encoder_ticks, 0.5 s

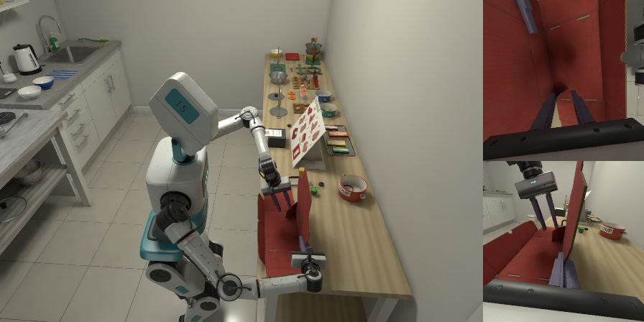R joints 48 36 -41 59 -56 80 -86, 559 -133 66, 3 95 -31, 100 -3 -2, 3. L joints 108 20 -110 104 -98 70 -6, 499 46 82, 35 -1 -94, -94 4 -35, 40. Torso joints 299. Base. Camera 302 -1015 1166, -1 80 -61, 100 0 0
2599,2452,1579,2718,1405,2953,1068,3,3272,2274,797,3229,937,2841,1974,40,299,0,0,2048

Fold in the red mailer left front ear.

2599,2452,1579,2719,1404,2954,1066,0,3337,2430,842,3373,1141,2935,1905,60,298,0,0,2048
